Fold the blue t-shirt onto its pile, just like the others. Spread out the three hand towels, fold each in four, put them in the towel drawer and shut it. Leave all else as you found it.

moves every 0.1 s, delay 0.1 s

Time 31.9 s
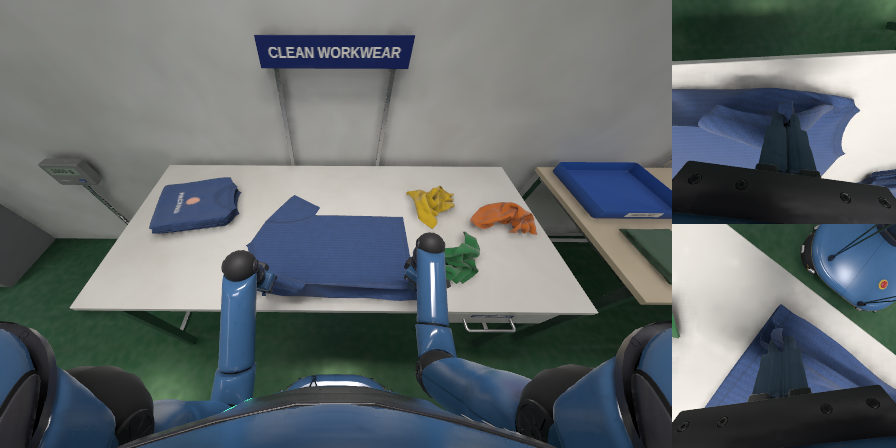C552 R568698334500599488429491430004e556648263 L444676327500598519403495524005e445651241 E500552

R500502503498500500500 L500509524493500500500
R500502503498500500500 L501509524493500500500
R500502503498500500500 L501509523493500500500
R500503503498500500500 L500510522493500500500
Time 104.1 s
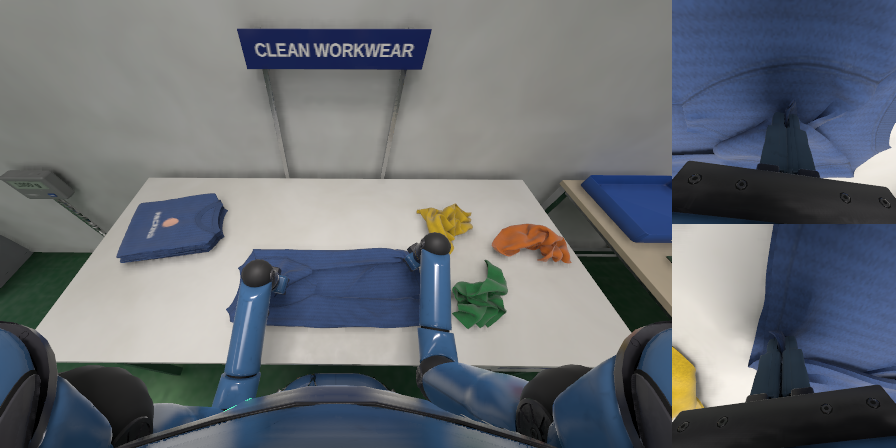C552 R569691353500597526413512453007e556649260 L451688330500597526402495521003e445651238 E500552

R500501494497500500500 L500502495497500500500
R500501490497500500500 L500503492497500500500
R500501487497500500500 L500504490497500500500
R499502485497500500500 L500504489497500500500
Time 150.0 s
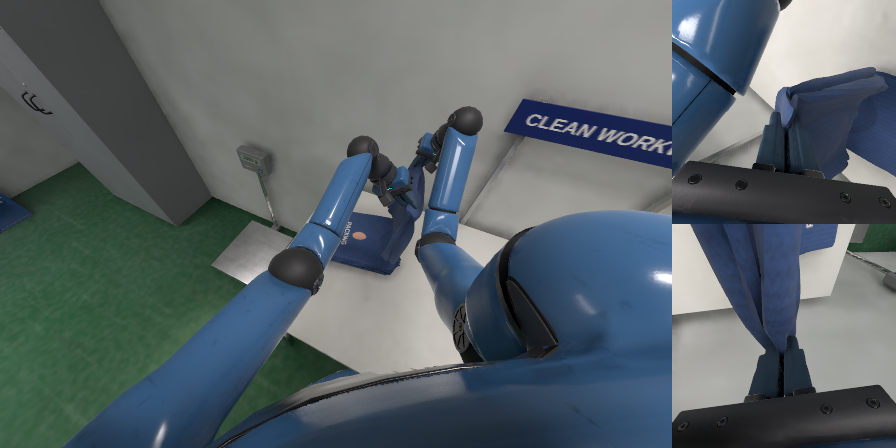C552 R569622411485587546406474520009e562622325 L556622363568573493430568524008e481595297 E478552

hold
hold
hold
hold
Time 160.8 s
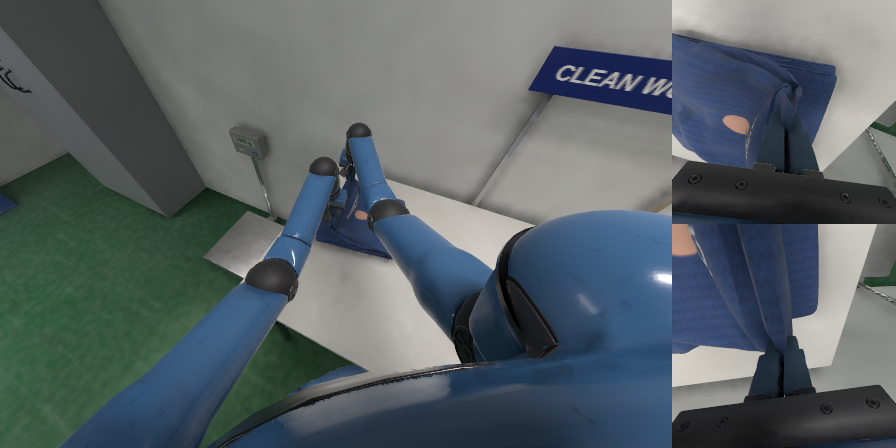C552 R514655432494596527405486527009e531606338 L499655383512598517404507529008e468605297 E478552

hold
hold
R498501501502500500500 L499502500500500500500
R496504501503500500500 L497504500500500499500
R495508502504500501500 L494507501
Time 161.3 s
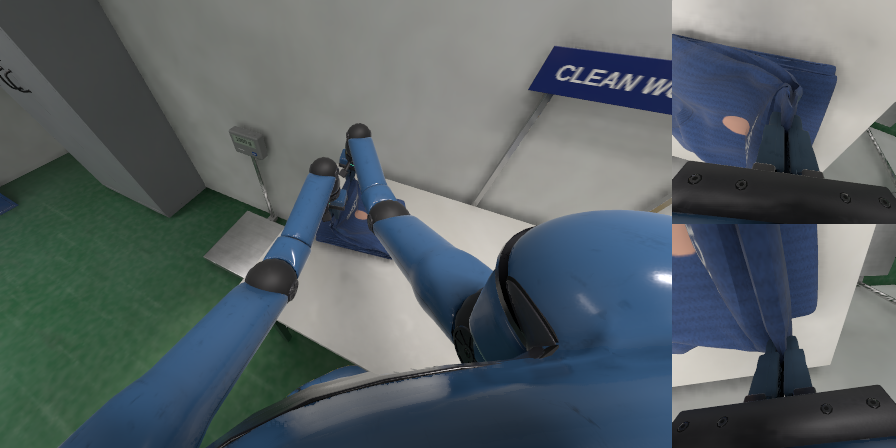C552 R514656433494596528405486526009e531607338 L499656383512598517404507529008e468605297 E478552

R493510503504500501500 L492511502500500499500
R490514503504500501500 L490514502500500499500
R489516503505500501500 L488516503500500499500
R488517503505500501500 L487517503500500499500
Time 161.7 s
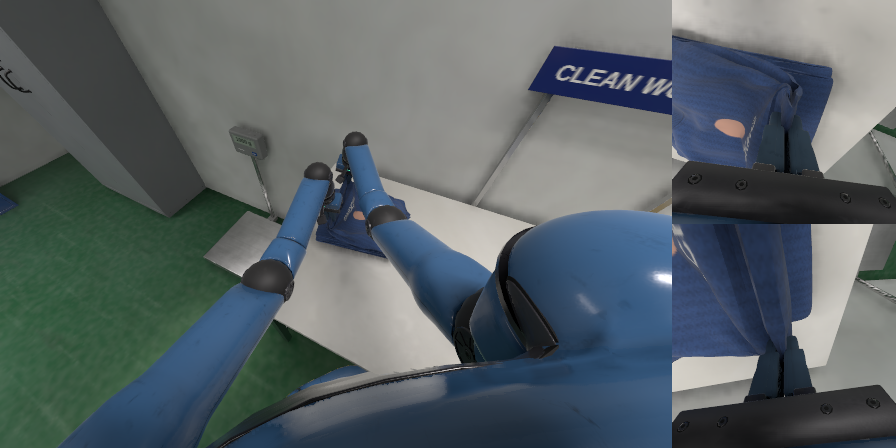C552 R510661434492594533405483526009e530609336 L496661384515597517405509529008e466606297 E478552

R488517503504500501500 L487517502500500498500
R489517503504500501500 L487517502
R489516503504500501500 L488516503500500499500
R490514503504499501500 L490514503
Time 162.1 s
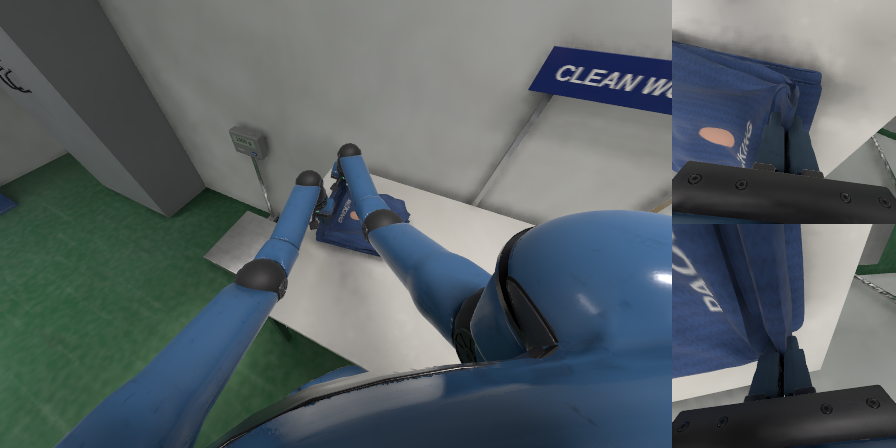C552 R505669435491592539405480525009e528611335 L490669385517597517405512529008e462606298 E478552

R492511503505499501500 L491512502500500499500
R494508502505500501500 L493508501
R496504501504500501500 L495505501501501499500
R498502501
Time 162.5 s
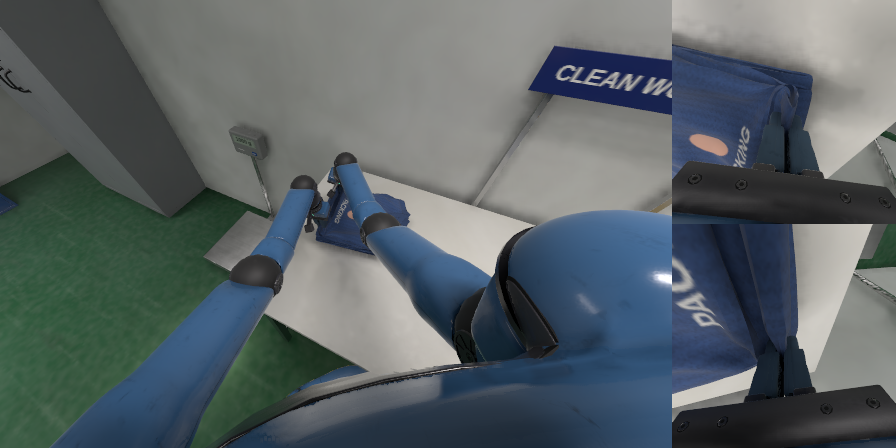C552 R502673436490589544405478523009e527613333 L487673387519597517405513529008e460604299 E478552

R500501501501500501500 L499501499500500500500
R500500501
hold
hold
hold
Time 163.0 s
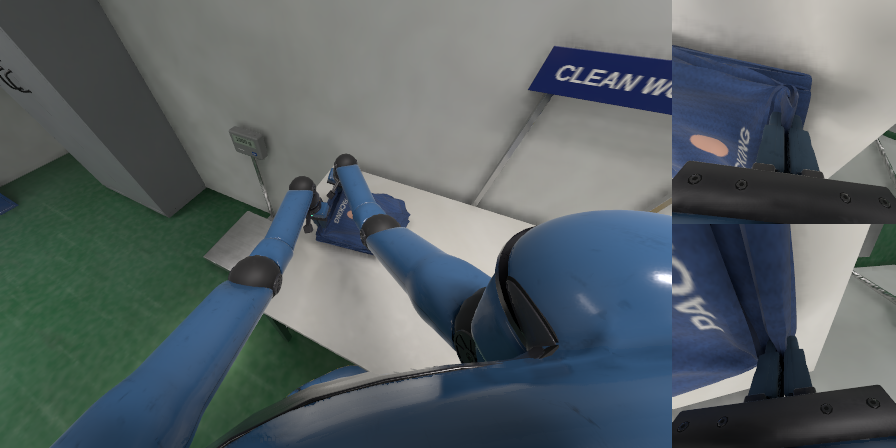C552 R502674436489589545406477523009e527613333 L487674387520596517405514529008e460605299 E478552

hold
R499500500501500501514 L498500500500500501515
R499500501501500502523 L497500500501500501523
R498500501501499502500 L497500500502500502500
R497500501501499502514 L496501500502499502524
R495500501502500502500 L495500501503499502500
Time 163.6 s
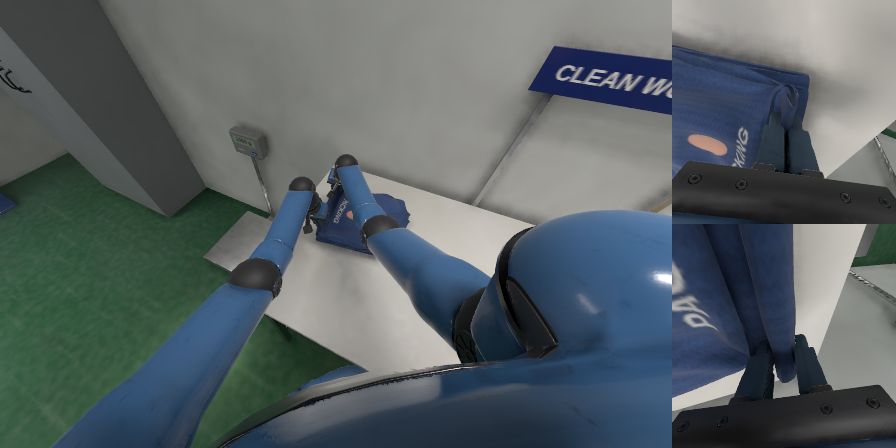C552 R501674437487588546406475523027e527614332 L486674387519596518405513530008e459607298 E478552

R493499502503500503500 L492499502503500502509
R490499502503499504500 L489500503503500503500
R487500503503499503500 L487499504503499503500
R486501504503499503500 L487500504503499502500
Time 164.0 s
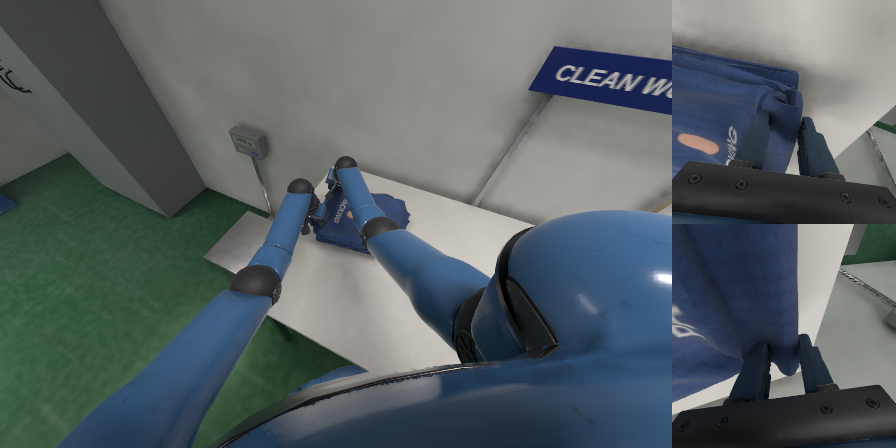C552 R498674438483586549407469521034e527615332 L483674388515596523405508529034e459610296 E478552

R486500504503499504503 L487500503503500502500
R489499503503500504500 L489499503503500502500
R493498502503500503506 L492499502503499502505
R496495501 L496495501
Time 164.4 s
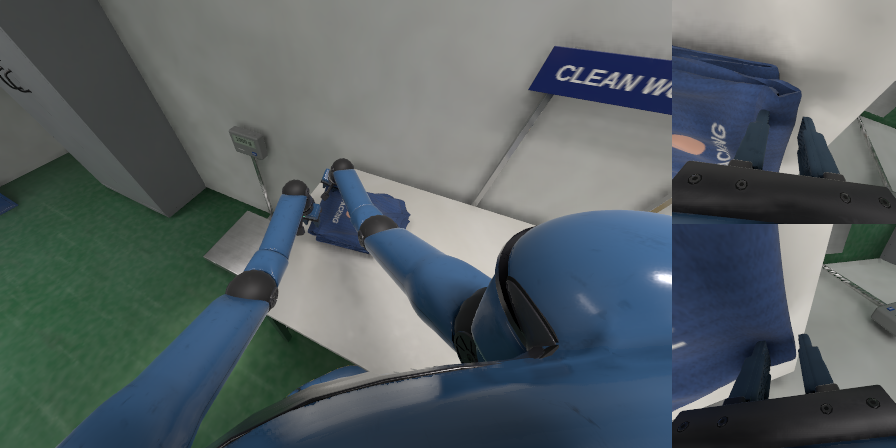C552 R493674439478582552409464518037e526614332 L477674389512595527404504529034e457613294 E478552

R498490500501499501503 L499489500501500501509
R500484500 L500481500502500500500
R501478500500500500504 L501476500502500499503
R501474499 L501473500
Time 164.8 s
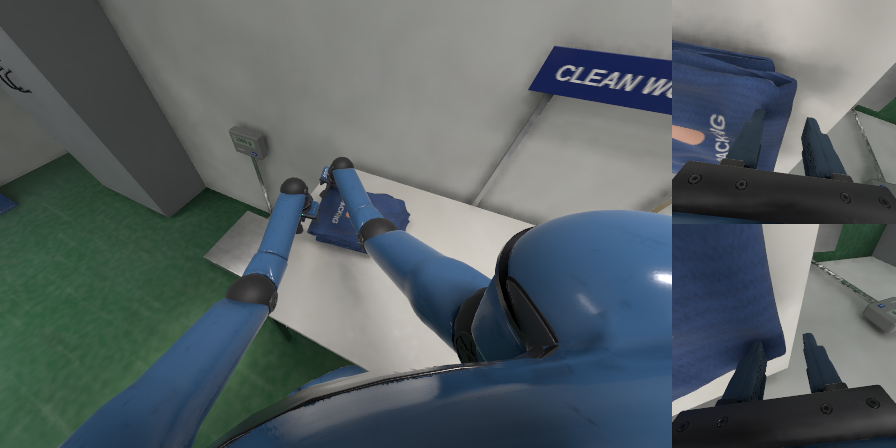C552 R491670440476581554409462517043e526615331 L476669390511595530404502528043e456615293 E478552

R501473499500500500503 L500473499500500500504
R501476500 L501477499501500500500
R502480499 L501483499
R506485495501497498500 L500491497501501499500
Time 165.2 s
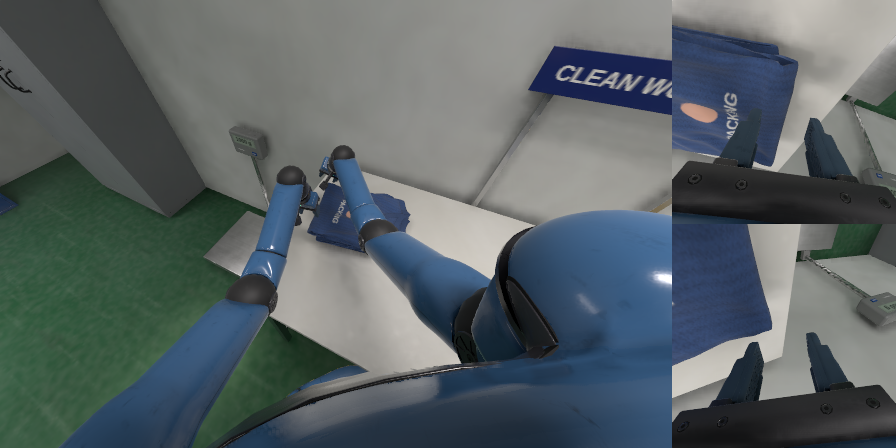C552 R492659440476581554409462517050e526616331 L476658390511594532404502528050e456615293 E478552

R511490490501494496503 L499496494
R520492482501492494500 L498500489
R529493475501491494500 L497500485501501500503
R536494470500491494500 L496502480501502500500
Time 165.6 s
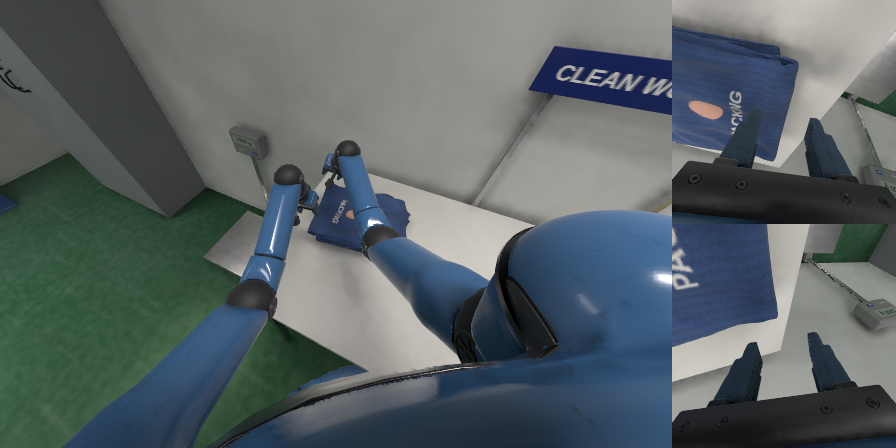C552 R497653435477581553406467509053e529620327 L476655387513594533404503529050e456618290 E478552

R539495467500492494500 L496502478
R540497466500492495500 L495503477500501499500
R540498466500492495503 L494503476
R539498467501492495500 L493503475501501500500
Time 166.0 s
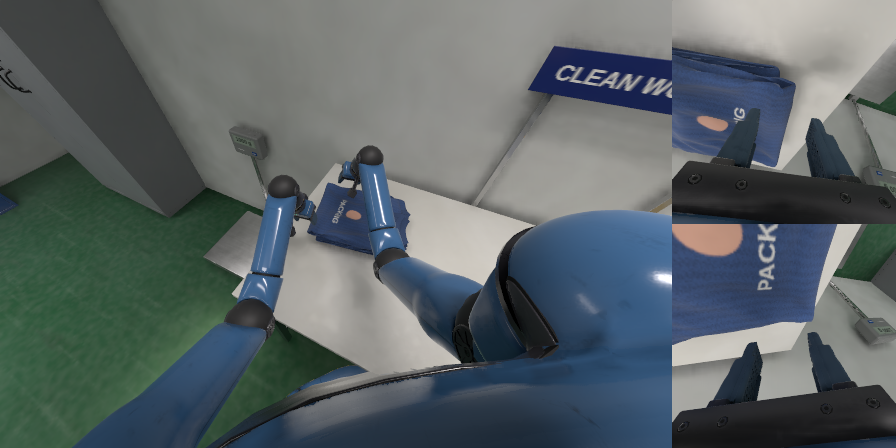C552 R511651423477583551403474498053e537631317 L474656379514593534405503531053e454626283 E478552

R539498467501492495504 L493503473501501500500
R540499466500492494500 L493504470
R540500467500492494500 L493504469500501499500
R539501469501492495500 L492504468501502499500
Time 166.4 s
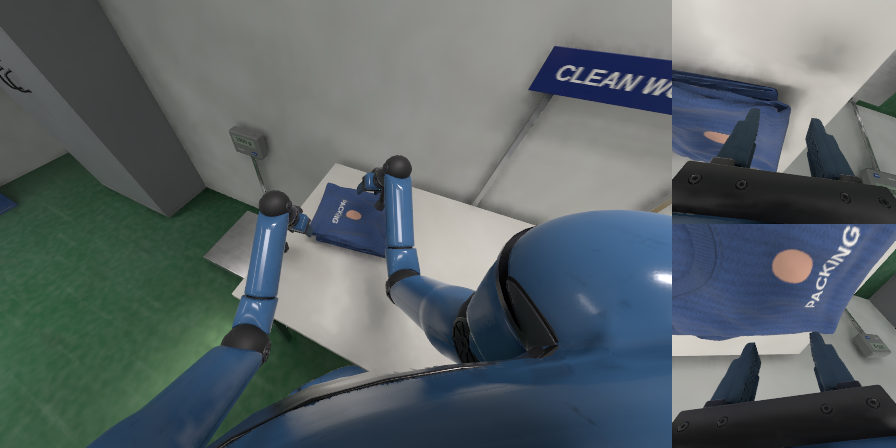C552 R531650406478584549403483484057e544639306 L471658365515593535405503532053e452635272 E478552

R538502469501492496500 L492504469501502500503
R538503469501493497500 L492504471
R539505468501493497500 L493503474500501500500
R540506468500492496500 L494503478501501499500
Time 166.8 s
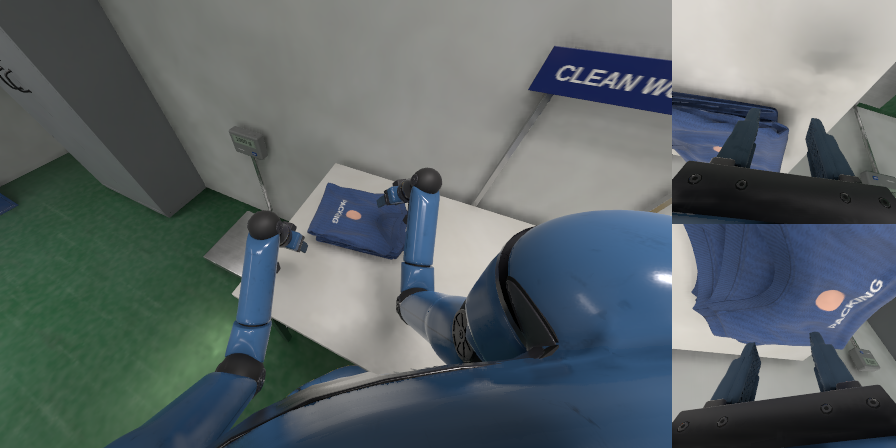C552 R548651392477584548404490473057e550643297 L467659352516592536406503535053e449642261 E478552

R540506468501492496500 L496502482501501499500
R540506468501493497500 L497501488500502500500
R540507468501493497500 L498501493
R538508469501492496500 L499501496500500500500
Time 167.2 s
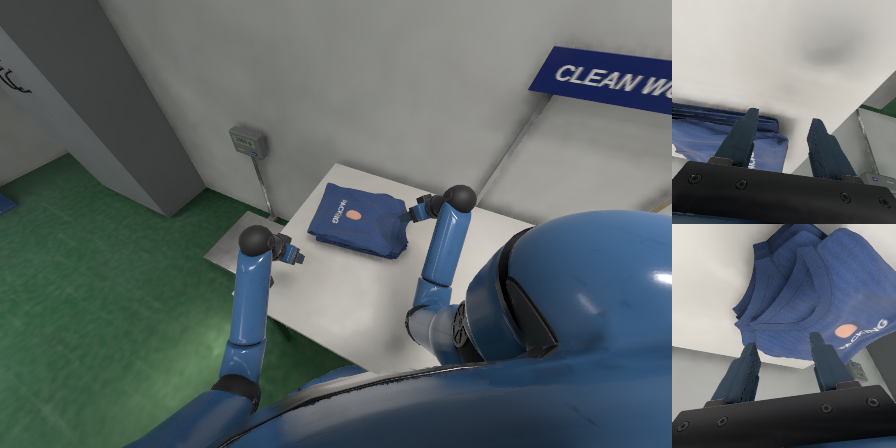C552 R565653377476585547408495462057e555647287 L465660344518592536407503537056e447645253 E478552

R537508471501492496500
R534507473501493497500
R532507475501493496500
R529507477501493496500
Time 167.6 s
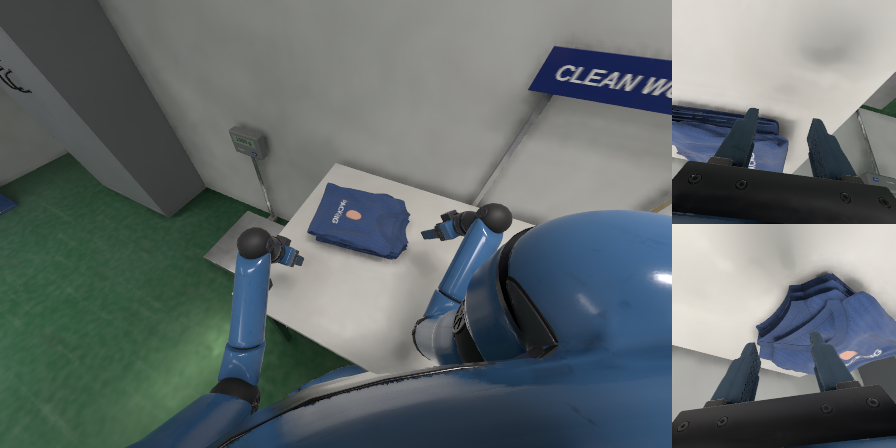C552 R581656364474585546413500451057e558648280 L465661343518591536407503537056e447646252 E478552

R525506479501493497500
R521505482501492496500
R517504486501492496500
R512503491501493497500
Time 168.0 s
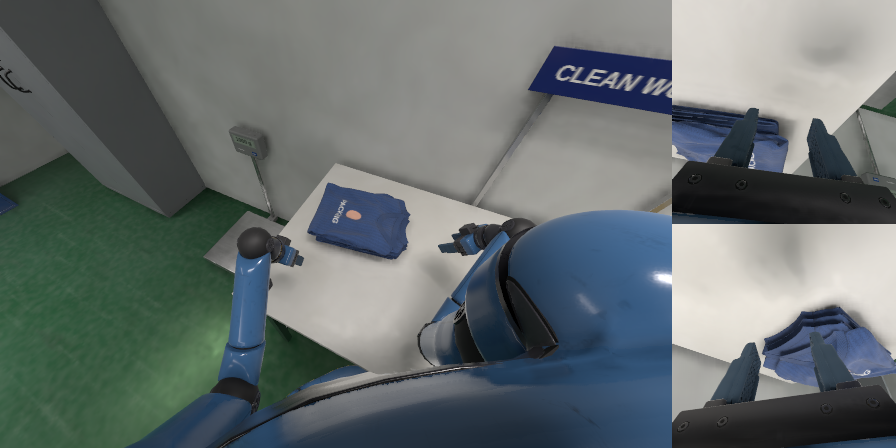C552 R593659354474585545420506441057e560648278 L465661343518592536407503537056e447646252 E478552

R507502494501494497500
R503501497500496498500
hold
hold
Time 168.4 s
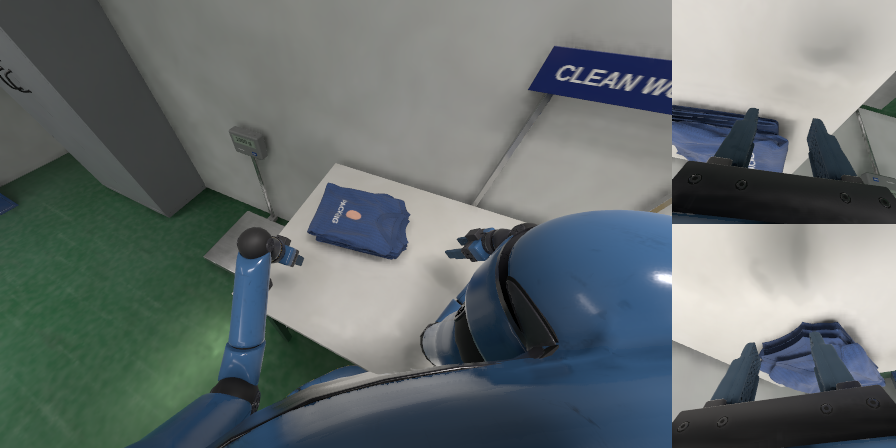C552 R596660351473586543426510434057e561648277 L465661343518592536407503537056e447646252 E478552

hold
B498496498
B495490494
B491483490
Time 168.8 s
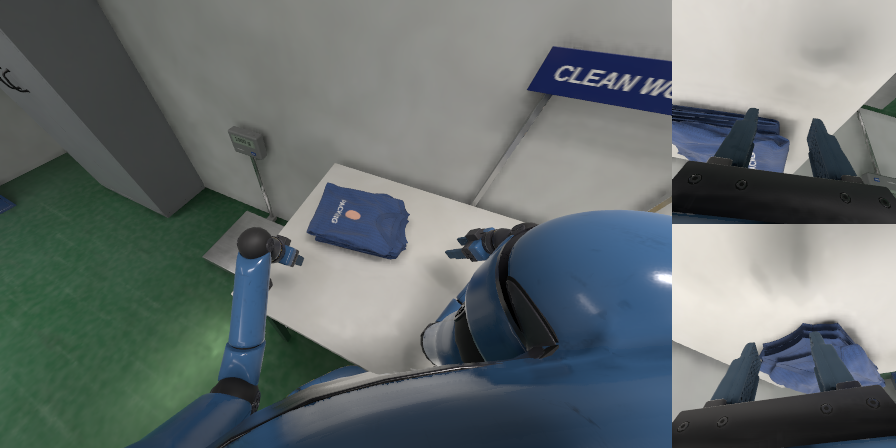C552 R597660351473586543426510434057e562648278 L465661343518591536407504537056e448645252 E478552

B488477486
B485471483
B483467480
B481464478
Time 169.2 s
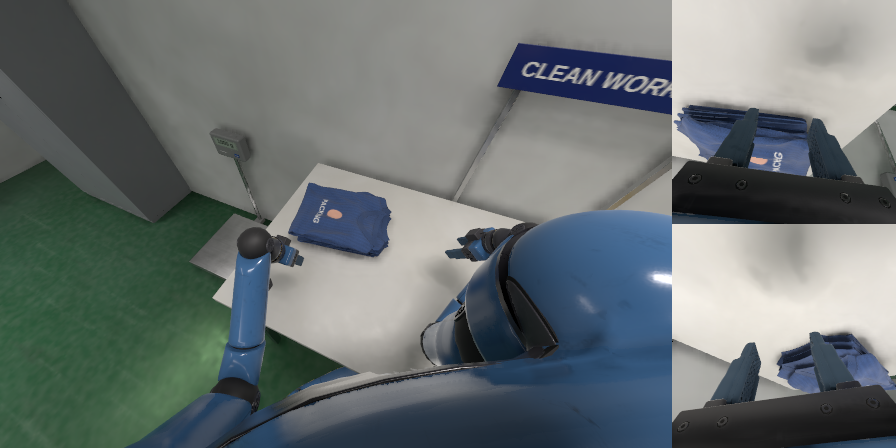C552 R596660351473586543426510434057e559648278 L465661343518591536407503537056e445645252 E478552

B480462477
B480461477
B480462477
B481464478
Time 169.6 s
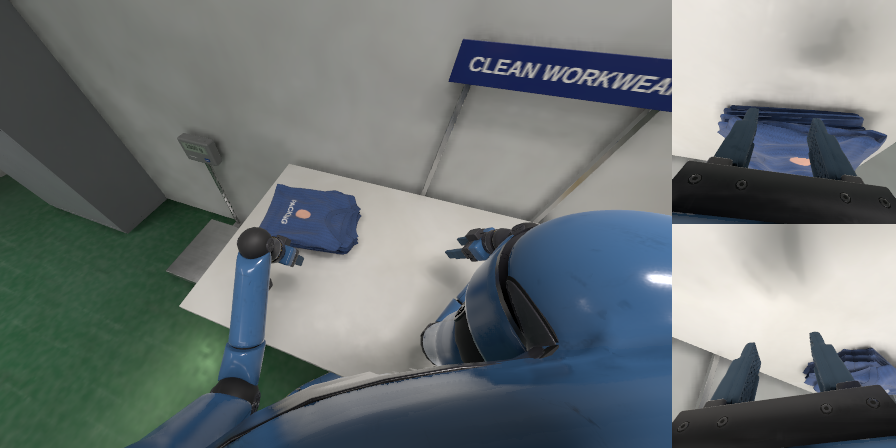C552 R596660351473586543426510434057e559648278 L465661343518592536407503537056e445646252 E478552

B483467480
B485471483
B487476486
L498500500 B491482489
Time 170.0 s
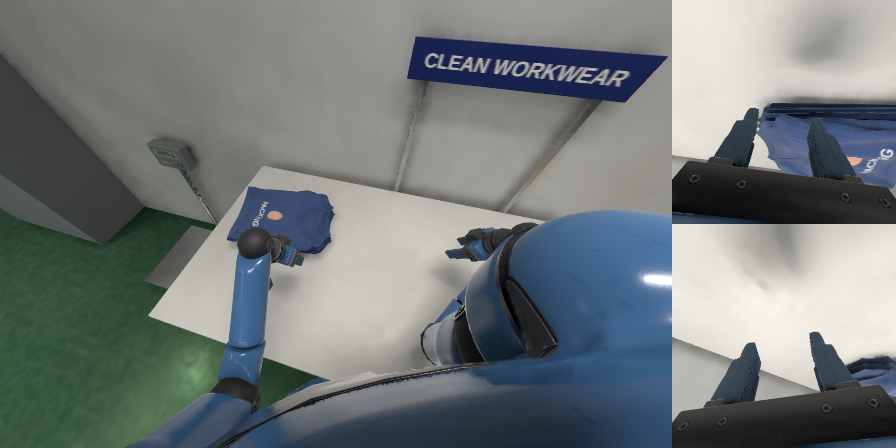C552 R596661351473586543426510434057e561648277 L464660343517592536407503537056e446645252 E478552

B495489493
R498499500500500499500 B498495497
hold
B500500499
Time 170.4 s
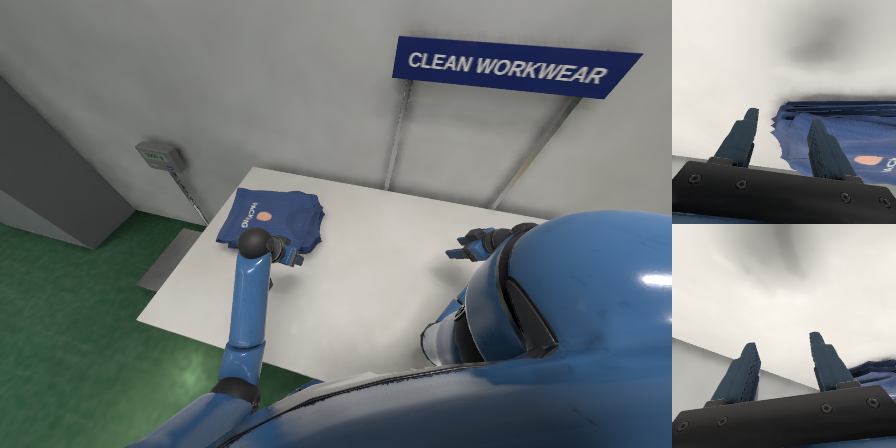C552 R596661351473586543426510434057e560648277 L464660343517592536407503537056e446645252 E478552

R499499500 B499499499
B498497499
B498496498
B498495497
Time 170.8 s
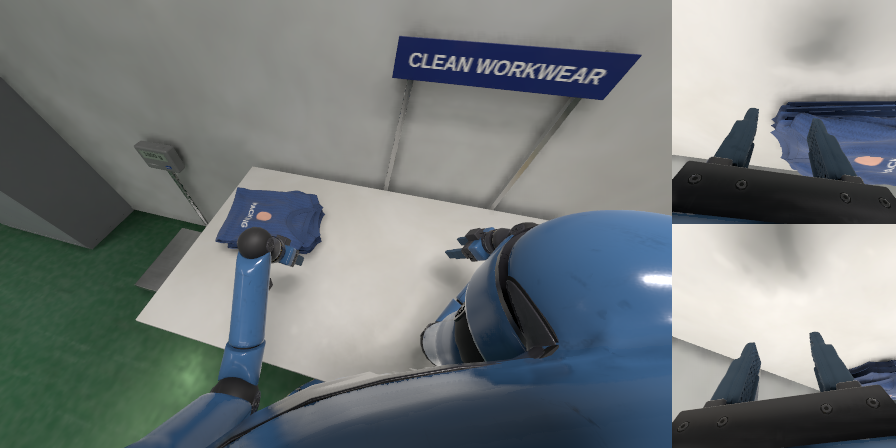C552 R597660352474586543426511434057e561648278 L465661343518591536407503537056e447645252 E478552

B497494497
B497494497
B497494496
B497493496
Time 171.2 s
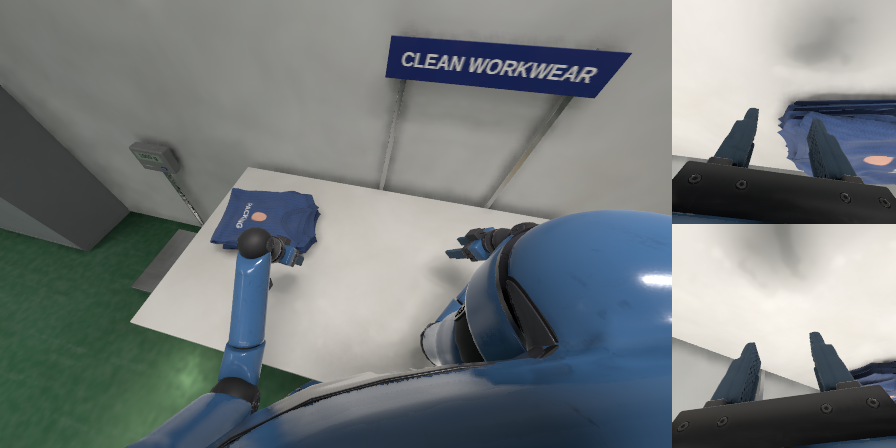C552 R596660351474586543426510434057e561648277 L465661343518592536407503537056e447645252 E478552

B496493496
B496492495
B496492494
B495491495
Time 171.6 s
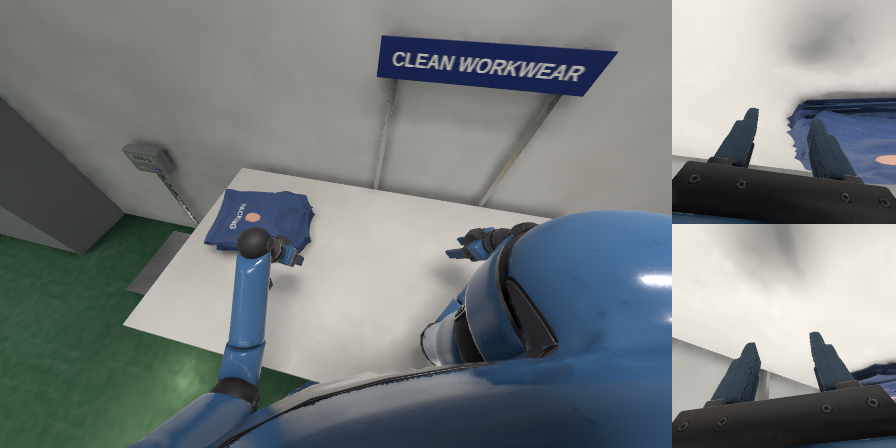C552 R596660352474586543426510434057e561648278 L465661343518591536407503537056e447645252 E478552

B495491495
B495491495
B496491494
B495490494
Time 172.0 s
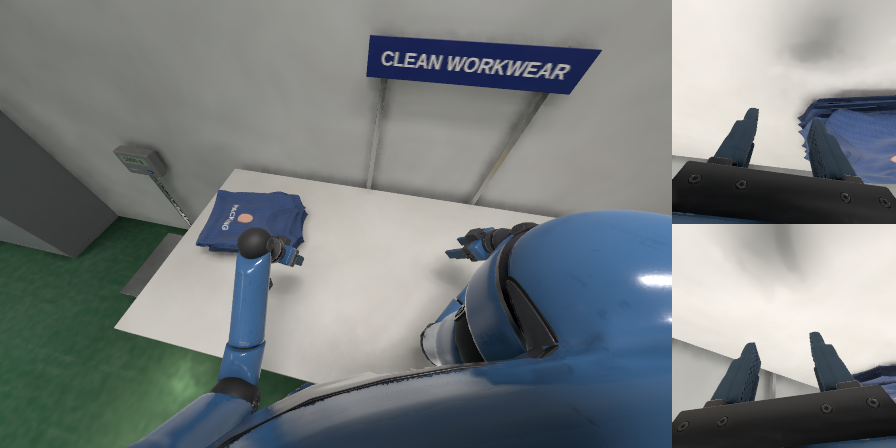C552 R596660352474586543426510434057e561648277 L465661343518592536407503537056e447645252 E478552

B495490494
B495491495
B496491495
B496491495
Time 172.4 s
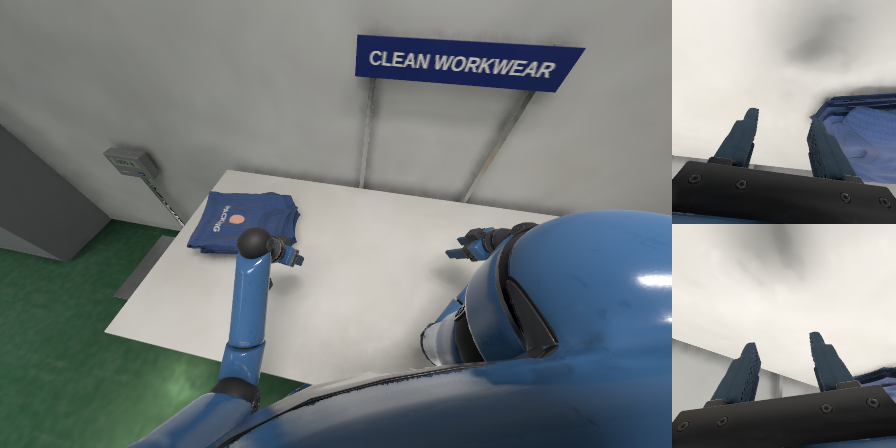C552 R596660351474586543426510434057e560648278 L465661343517592536407503537056e446645252 E478552

B496491494
B496492495
B496492495
B496493496
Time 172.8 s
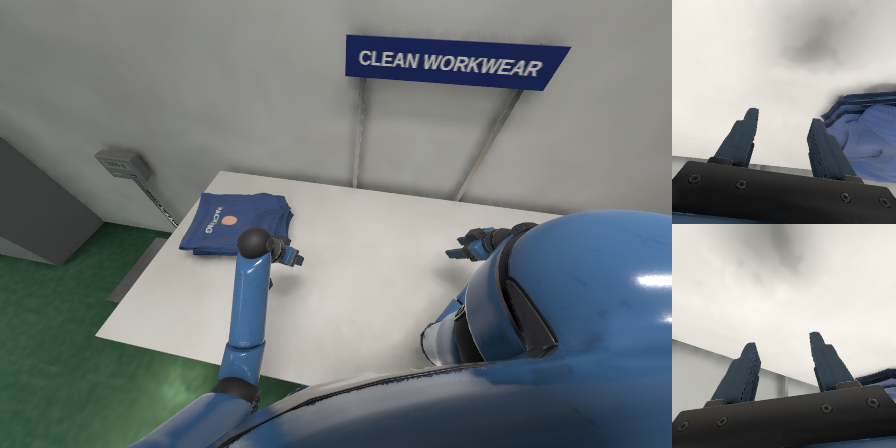C552 R596660351474586543426510434057e561648277 L465661343518592536407503537056e447645252 E478552

B496493496
B497494496
B497494496
B497495497
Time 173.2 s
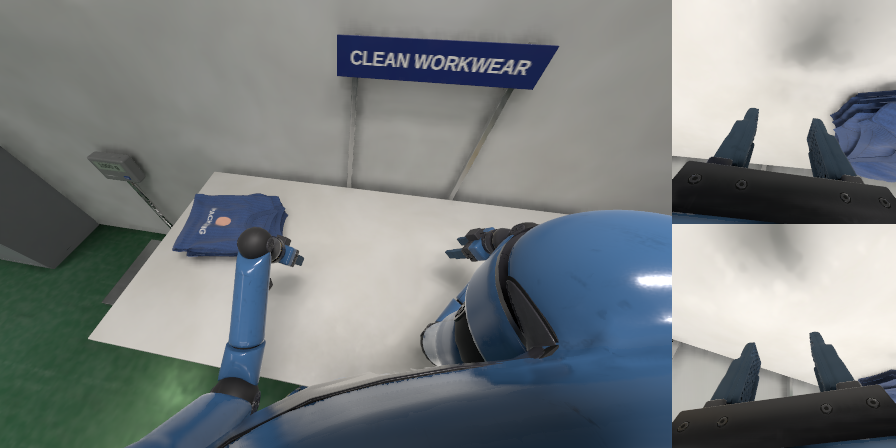C552 R596660352474586543426510434057e561648278 L465660343518591536407503537056e447645252 E478552

B498496498
B499497498
B499497498
hold
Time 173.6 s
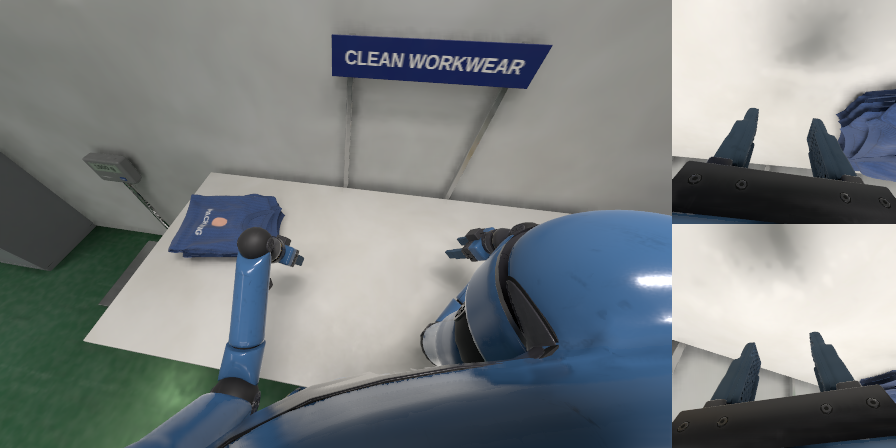C552 R596660352474586543426510434057e561648278 L465660343518592536407503537056e447645252 E478552

B499499500
hold
hold
hold
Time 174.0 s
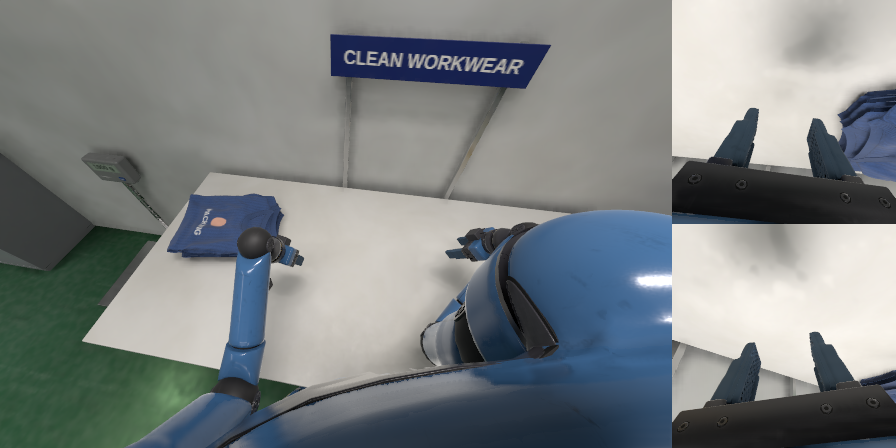C552 R596660351474586543426510434057e561648277 L465661343518592536407503537056e447645252 E478552

hold
hold
hold
hold
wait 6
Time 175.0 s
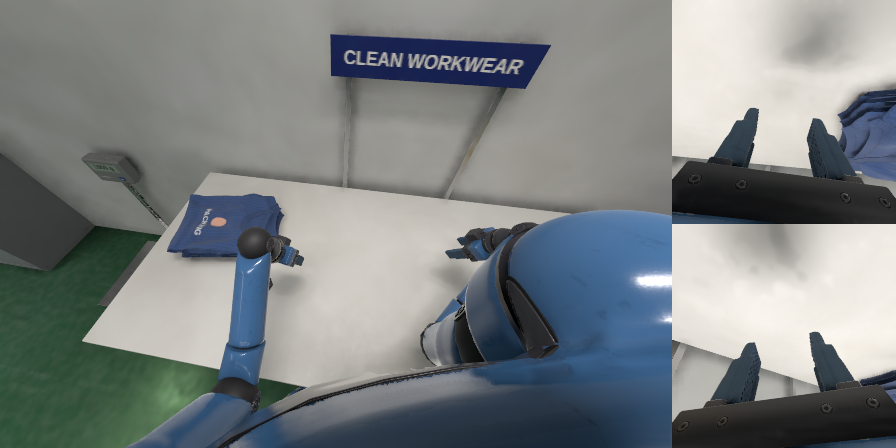C552 R596660351474586543426510434057e561648277 L465661343518592536407503537056e447645252 E478552

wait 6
E505502
E521507
E538512
E542513
hold
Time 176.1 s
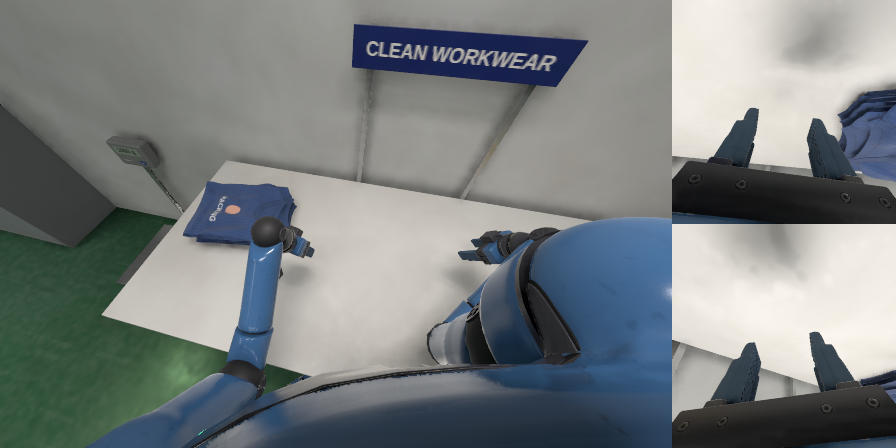C554 R608660342478586546420510442057e566647272 L476660346521592534411503546056e450645258 E484554

hold
hold
hold
hold
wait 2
